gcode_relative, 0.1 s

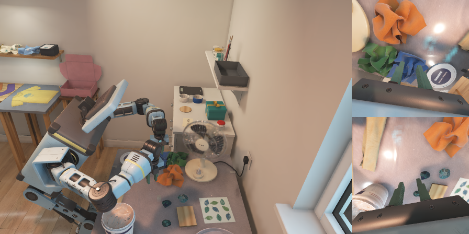R 531 -200 165, 0 0 -100, 84 55 0, 32. L 543 77 125, 0 1 -100, -99 -17 0, 32. Base. Camera 631 -1145 1129, 0 86 -52, 100 3 6

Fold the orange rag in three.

T1 G91 G1 X4.4 Y-16.0 Z-2.8 A0.2 B0.0 C3.6 S32.2
T2 G91 G1 X2.4 Y-19.1 Z-9.1 A0.2 B0.4 C1.0 S31.8
